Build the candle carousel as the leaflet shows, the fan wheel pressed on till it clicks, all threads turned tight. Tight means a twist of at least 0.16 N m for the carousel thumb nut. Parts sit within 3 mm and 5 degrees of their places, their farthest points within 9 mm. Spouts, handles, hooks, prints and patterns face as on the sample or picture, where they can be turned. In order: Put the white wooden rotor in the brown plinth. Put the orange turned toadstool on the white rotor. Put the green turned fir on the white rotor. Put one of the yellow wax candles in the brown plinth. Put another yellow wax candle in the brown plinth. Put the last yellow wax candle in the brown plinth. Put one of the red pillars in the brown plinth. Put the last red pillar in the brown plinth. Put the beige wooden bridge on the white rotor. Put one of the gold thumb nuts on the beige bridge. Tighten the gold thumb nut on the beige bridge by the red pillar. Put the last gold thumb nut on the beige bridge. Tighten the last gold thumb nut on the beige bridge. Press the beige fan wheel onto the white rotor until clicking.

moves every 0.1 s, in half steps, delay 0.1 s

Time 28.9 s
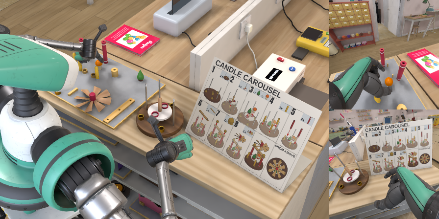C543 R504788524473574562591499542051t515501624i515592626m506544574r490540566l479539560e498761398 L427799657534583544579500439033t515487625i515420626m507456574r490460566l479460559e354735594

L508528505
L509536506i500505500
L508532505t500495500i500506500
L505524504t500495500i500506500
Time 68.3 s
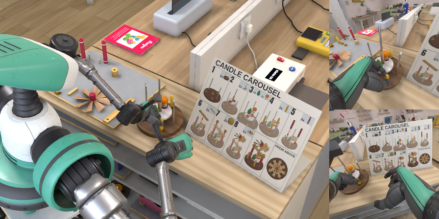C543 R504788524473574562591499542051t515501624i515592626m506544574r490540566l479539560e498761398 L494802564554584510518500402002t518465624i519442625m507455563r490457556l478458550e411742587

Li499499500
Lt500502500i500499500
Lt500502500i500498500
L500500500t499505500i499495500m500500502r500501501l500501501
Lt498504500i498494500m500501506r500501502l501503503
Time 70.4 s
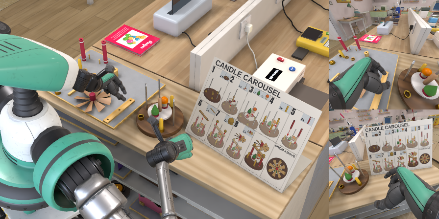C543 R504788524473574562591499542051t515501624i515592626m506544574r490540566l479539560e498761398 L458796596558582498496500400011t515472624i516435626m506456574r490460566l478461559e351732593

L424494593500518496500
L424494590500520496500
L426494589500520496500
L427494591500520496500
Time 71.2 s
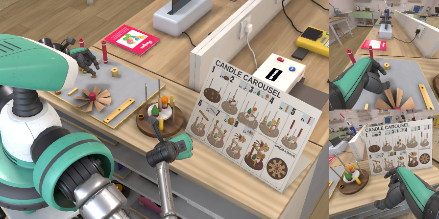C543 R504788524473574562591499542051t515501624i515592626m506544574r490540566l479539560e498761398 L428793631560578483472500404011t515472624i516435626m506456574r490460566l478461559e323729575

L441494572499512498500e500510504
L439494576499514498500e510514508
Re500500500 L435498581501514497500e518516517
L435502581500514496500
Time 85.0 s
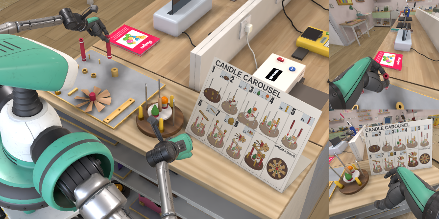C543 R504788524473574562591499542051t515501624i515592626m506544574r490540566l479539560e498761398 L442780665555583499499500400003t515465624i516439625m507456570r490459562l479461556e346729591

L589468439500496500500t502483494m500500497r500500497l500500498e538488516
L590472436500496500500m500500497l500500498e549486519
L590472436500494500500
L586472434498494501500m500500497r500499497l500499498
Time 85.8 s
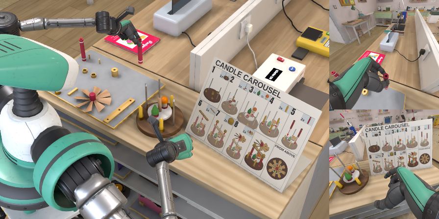C543 R504788524473574562591499542051t515501624i515592626m506544574r490540566l479539560e498761398 L477768638555583502506499400003t515465624i516439625m507456564r490458557l478459552e367725597

L564470415500494500500
L560468411
L552474406497494499500
L548470404497494499500e565482495
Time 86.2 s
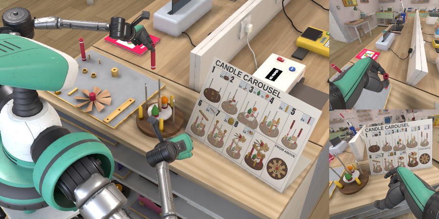C543 R504788524473574562591499542051t515501624i515592626m506544574r490540566l479539560e498761398 L489762620556583504510499400003t515465624i516439625m507455563r490458556l478458551e379722597

L544470401498494501500e561478492
L538470398500496500500e564478488
L531472395500496500500e560480486
L528472395499496498500e562478482
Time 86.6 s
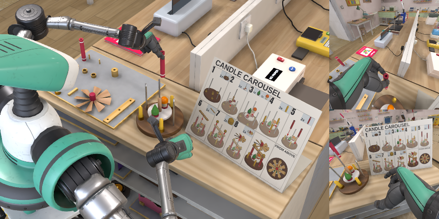C543 R504789524473574562591499542051t515501624i515592626m506544574r490540566l479539560e498761398 L497757600556583506514498401003t515465624i516439625m507455563r490458556l478458551e392718595

L529472396497496499500
L528476395498496501500
L530476394498496501500
L526486410
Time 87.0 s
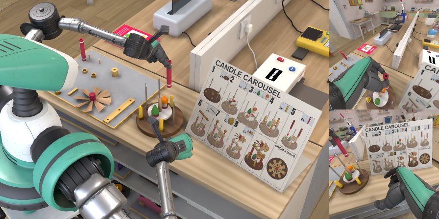C543 R504788524473574562591499542051t515501624i515592626m506544574r490540566l479539560e498761398 L503751579556583507517497401003t515465624i516439625m507455563r490458556l478458551e406714590

L517504440500498500500e543492478
L507514470
L501516490
L499512498
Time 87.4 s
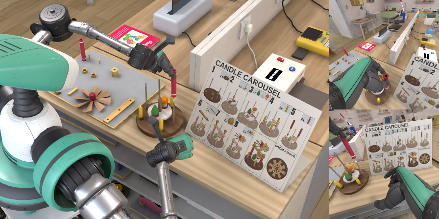C543 R504788524473574562591499542051t515501624i515592626m506544574r490540566l479539560e498761398 L505753570556583508518497402003t515465624i516439625m507455563r490458556l478458551e412714587

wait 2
L500500500
hold
Lt503483494r500499499l500500499
L500502500503500501500
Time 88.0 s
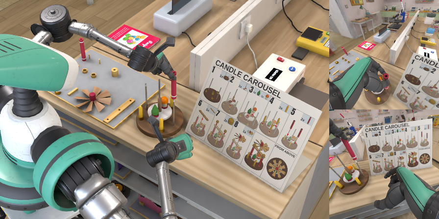C543 R504788524473574562591499542051t515501624i515592626m506544574r490540566l479539560e498761398 L505754570556583508518497402003t515465624i516439625m507455563r490458556l478458551e412714587

L502506499506500501500
L502512499
L500516500
L500522500
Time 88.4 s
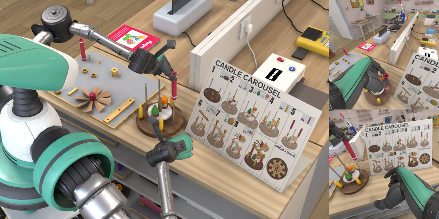C543 R504788524473574562591499542051t515501624i515592626m506544574r490540566l479539560e498761398 L505756570555583510518500402003t516465624i516439625m507455563r490457555l478459551e413715586

L500530500
L499546498
L499558498e506524501
L499570498e506528501
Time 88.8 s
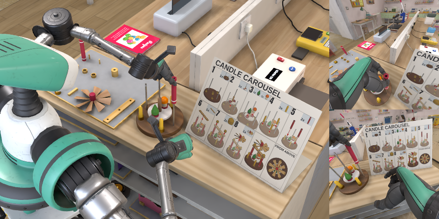C543 R504788524473574562591499542051t515501624i515592626m506544574r490540566l479539560e498761398 L505763570555583510518500402003t516465624i516439625m507455563r490457555l478459551e413719587

L500580500e509532499
L500580500e510532496
L500578500e508534497
L500562500e507528496
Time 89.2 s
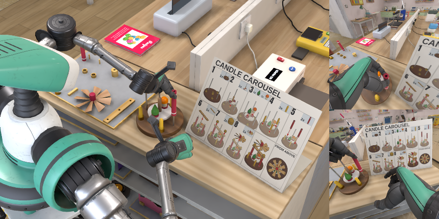C543 R504788524473574562591499542051t515501624i515592626m506544574r490540566l479539560e498761398 L505779570555583510518500402003t516465624i516439625m507455563r490457555l478459551e415725586

L497550499
L500530500
L499522498
L500508500
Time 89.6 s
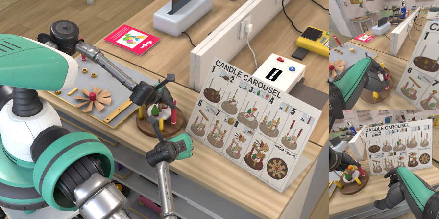C543 R504788524473574562591499542051t515501624i515592626m506544574r490540566l479539560e498761398 L505788570555583510518500402003t516465624i516439625m507455563r490457555l478459551e416729586

hold
hold
Lt501491497i501509497
Lt501500500i500501500
Lt500501500i500499500
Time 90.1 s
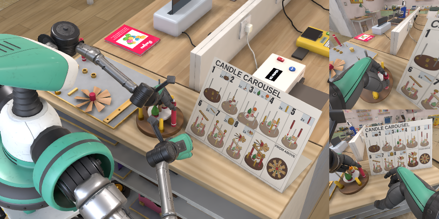C543 R504788524473574562591499542051t515501624i515592626m506544574r490540566l479539560e498761398 L505788570555583510518500402004t516466624i516439625m507455563r490457555l478459551e416729586

Lt500501500i500498500
Lt500501500i500498500
Lt500502500i500497500
Lt500509500i500492500m500501504r500501504l501501503
Lt500513500i500488500
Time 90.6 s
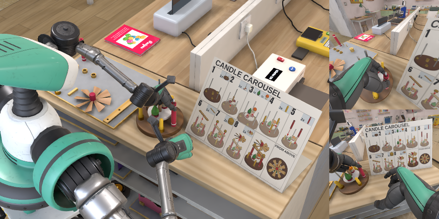C543 R504788524473574562591499542051t515501624i515592626m506544574r490540566l479539560e498761398 L505788570555583510518500402008t516469625i516435626m507455563r490457555l478459551e416729586

Li499491500m500500506r500502507l501502506
Lt499506500m499500506r500501504l500501503
Lm499500506r500500502
Lm500501505r500500502l500500502
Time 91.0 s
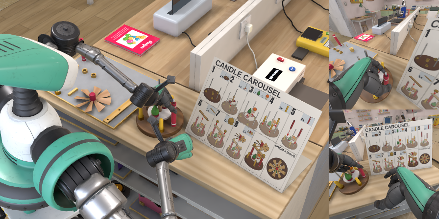C543 R504788524473574562591499542051t515501624i515592626m506544574r490540566l479539560e498761398 L505788570555583510518500402025t515480625i515425626m506456570r490459562l478461556e416729586

hold
hold
L500486500m500500501r500500502l500500502
L500462500
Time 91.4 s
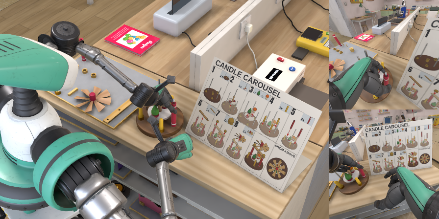C543 R504788524473574562591499542051t515501624i515592626m506544574r490540566l479539560e498761398 L505788570555583510518500402025t515481625i515425626m507457574r490459564l478461558e416729586

L500430500e495466503
L500404500r500501501l501500501e492452503
L494398509e484450505
L487410525500502500500
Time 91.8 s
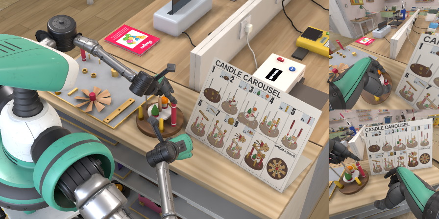C543 R504788524473574562591499542051t515501624i515592626m506544574r490540566l479539560e498761398 L505771571555583510518500402025t515481625i515425626m506457574r490460566l479461560e413721587

L474438549500504500500
L463460577501506497500
L454480595501506497500e409498536
L450494605501508497500e401502531
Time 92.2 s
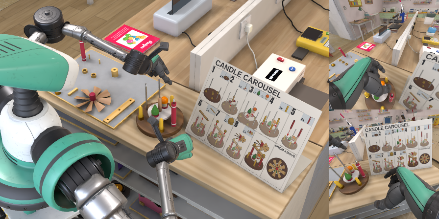C543 R504788524473574562591499542051t515501624i515592626m506544574r490540566l479539560e498761398 L499762584556582508514500401025t515481625i515425626m506457574r490460566l479461560e399718593

L448506606501508497500e400510525
L448510606501510497500e398516519
L444518603501510497500e403518511
L444514603501510497500
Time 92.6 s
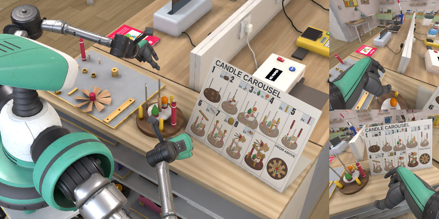C543 R504788524473574562591499542051t515501624i515592626m506544574r490540566l479539560e498761398 L490763603558582505508500400025t515481625i515425626m506457574r490460566l479461560e384720596

L442514603501510497500
L438514600501510497500
L433516596501510497500
L428516592501510497500
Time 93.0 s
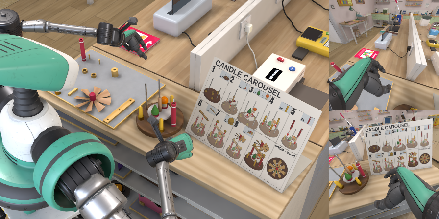C543 R504788524473574562591499542051t515501624i515592626m506544574r490540566l479539560e498761398 L478766623559581501501500400025t515481625i515425626m506457574r490460566l479461560e366724597

L423516588501510497500e427506482
L418514584500510496500
L416514581500510496500
L411516577501510497500
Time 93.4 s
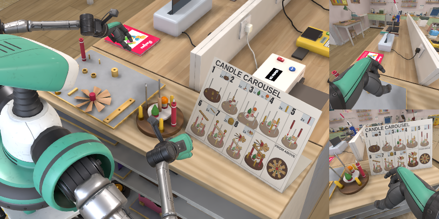C543 R504788524473574562591499542051t515501624i515592626m506544574r490540566l479539560e498761398 L460770642561579496493500400025t515481625i515425626m506457574r490460566l479461560e348727592

L406514573501510497500
L403514568501510497500
L401514564501510497500
L402516562499510498500
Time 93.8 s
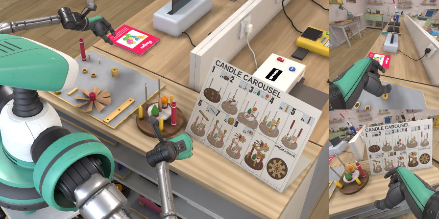C543 R504788524473574562591499542051t515501624i515592626m506544574r490540566l479539560e498761398 L443772655562578492487501401025t515481625i515425626m506457574r490460566l479461560e340729588

L401516560499508498500
L400514558501508497500
L399516557501508497500
L400516558501508497500
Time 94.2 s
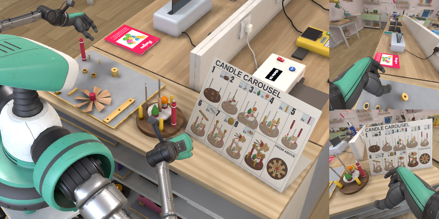C543 R504788524473574562591499542051t515501624i515592626m506544574r490540566l479539560e498761398 L420776668563577488481500402025t515481625i515425626m506457574r490460566l479461560e333730584

L415522549500508500500
L440528536500506500500
L470528519
L489524509
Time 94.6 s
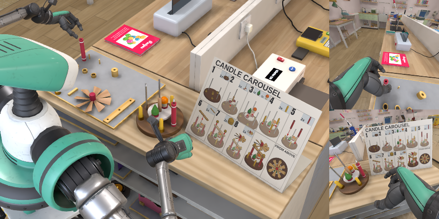C543 R504788524473574562591499542051t515501624i515592626m506544574r490540566l479539560e498761398 L407781676563576485477500403025t515481625i515425626m506457574r490460566l479461560e335730585

L501514502
hold
hold
hold
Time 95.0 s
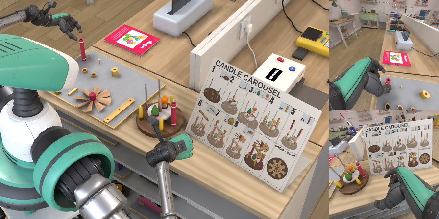C543 R504788524473574562591499542051t515501624i515592626m506544574r490540566l479539560e498761398 L407783676563577485477500403025t515481625i515425626m506457574r490460566l479461560e336730585

hold
L503512498500502500500t500494500i500506500
L508526497
L510534496t500494500i500506500
L511530498t500495500i500506500
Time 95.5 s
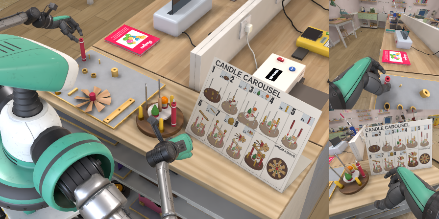C543 R504788524473574562591499542051t515501624i515592626m506544574r490540566l479539560e498761398 L408787676563577485476500403017t515475625i515430626m506457574r490460566l479461560e337731586

L508524497t500495500i500506500
L506516499t500495500i500506500
Lt500495500i501507500
Lt500495500i501507500
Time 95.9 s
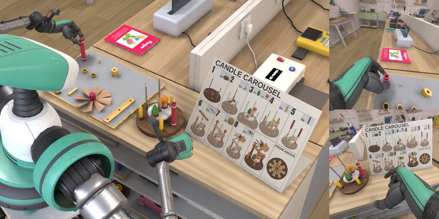C543 R504788524473574562591499542051t515501624i515592626m506544574r490540566l479539560e498761398 L410791675563577485476500403008t515470625i515437626m506457574r490460566l479461560e338731587

Lt500495500i501507500
Lt500496499i500505499
Lt501489496i502511496m500500498r500499498l500500498
Lt502483494i503516493m500500497r500500497
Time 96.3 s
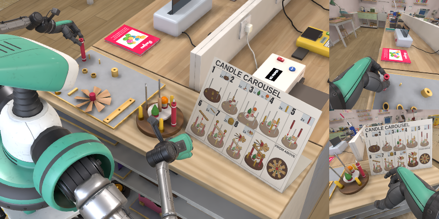C543 R504788524473574562591499542051t515501624i515592626m506544574r490540566l479539560e498761398 L410791675563577485476500403005t515468625i516440626m506457574r490460566l479461559e338731587

Lt502482494i503517493l501500497
L500492500t502482494i502518493m500500497r500500497
L500476500m500500497r500500497l501500497
L508460490499504498500t503482494i503517494m500500497
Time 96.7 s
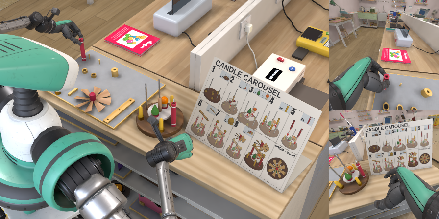C543 R504788524473574562591499542051t515501624i515592626m506544574r490540566l479539560e498761398 L410789676563577485476500403003t514467624i516441625m507456570r491460562l479461556e338731586

L522448475500510500500m500500497r499500497l500500498
L541446453500516500500m500500497l500500498
L557450436500520500500i503518493m500500497r500499497l500500498
L568456424499522498500
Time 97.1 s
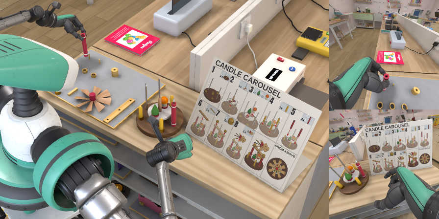C543 R504788524473574562591499542051t515501624i515592626m506544574r490540566l479539560e498761398 L415781669561577480469500405003t514467624i516441626m507456567r490460559l479460554e335730585

L572460419499526498500m500500497r500499498l500499498
L574464418497528499500
L574466418498530501500
L574466418498530501500m500499498r500499499l500499499
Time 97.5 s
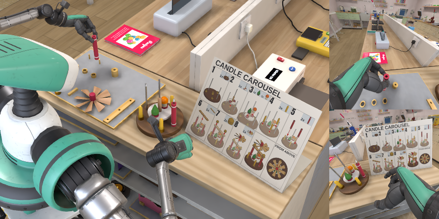C543 R504788524473574562591499542051t515501624i515592626m506544574r490540566l479539560e498761398 L429773653557576469453500412003t515467624i516441626m507456564r490459557l479460552e333730584

L574466418499530498500
L574466418497532499500
L574466418497532499500r499498499
Re499500498 L574464418498532501500e534486521
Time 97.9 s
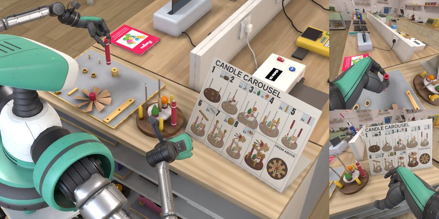C543 R504788524473574562591499542051t515501624i515592626m506544574r490540566l479539560e498761398 L446765634548576456433499426004t515467624i516441626m507455562r490458556l478459551e338729587

L574466418500530500500e539482520
L574462418500530500500
L573468417498530501500
L574466418497528499500
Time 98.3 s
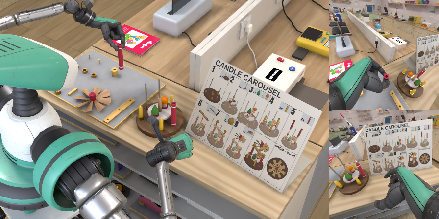C543 R504788524473574562591499542051t515501624i515592626m506544574r490540566l479539560e498761398 L460758617537576447419498441004t515467624i516441626m507455562r490457556l478459551e347726591

L574466418497526499500
L574468418498524501500e559480519
L576468417500522500500e564474519
L564480429500518500500
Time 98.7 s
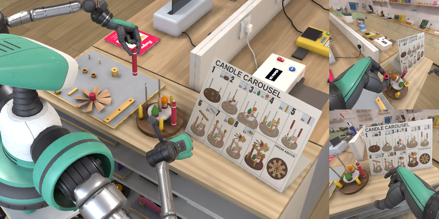C543 R504788524473574562591499542051t515501624i515592626m506544574r490540566l479539560e498761398 L475752600527576441410498456004t515467624i516441626m507455562r490457556l478459551e359722595

L542500450499512498500
L520510476499506498500
L505514492
L500512500t504482494
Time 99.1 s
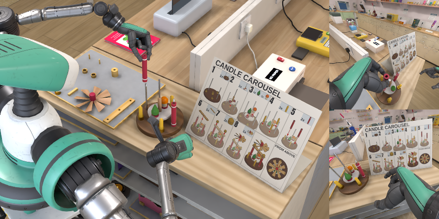C543 R504788524473574562591499542051t515501624i515592626m506544574r490540566l479539560e498761398 L481753593523576439408498462004t515467624i516441626m507455562r490457556l478459551e364721596

hold
hold
hold
hold
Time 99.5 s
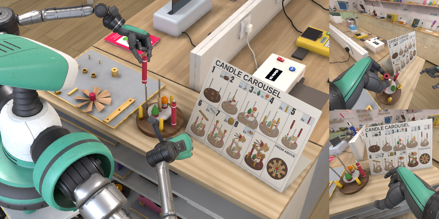C543 R504788524473574562591499542051t515501624i515592626m506544574r490540566l479539560e498761398 L481754593524575439408498462004t516467624i516441626m507455562r490457556l478459551e364722596

L498500501504500495500
L498502501506500491500
L498504501
L499506498
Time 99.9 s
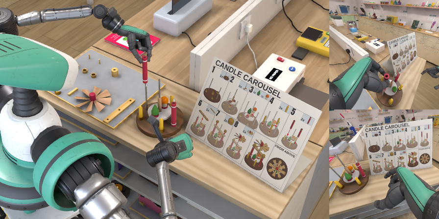C543 R504788524473574562591499542051t515501624i515592626m506544574r490540566l479539560e498761398 L481754593527576441408502462004t516467624i516441626m507455562r490457556l478459551e362722596

L500510500
L500518500
L500524500
L499532498
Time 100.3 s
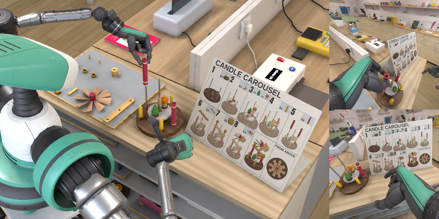C543 R504788524473574562591499542051t515501624i515592626m506544574r490540566l479539560e498761398 L481757593526576441408502462004t516467624i516441626m507455562r490457556l478459551e362723596

L500544500
L500558500
L500570500e506514501
L500578500e508516502
